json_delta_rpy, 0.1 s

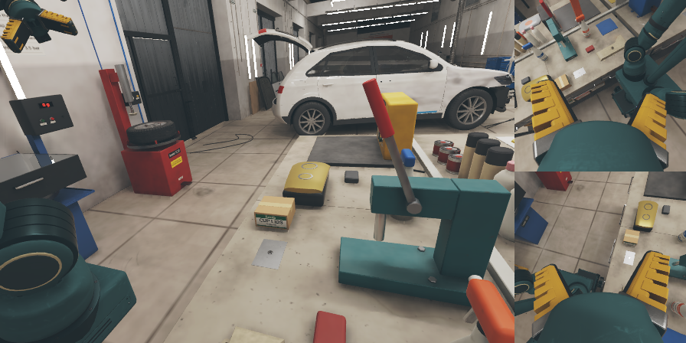R 230 -306 1528, 68 29 -67, 39 -92 -1, 87. L 354 43 1516, -28 -72 -63, -80 54 -26, 87. Camera -115 -640 1405, 86 34 -39, 32 -94 -10

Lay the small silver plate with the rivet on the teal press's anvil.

{"right": {"position": {"x": 0.0, "y": 0.0, "z": 0.1}}}
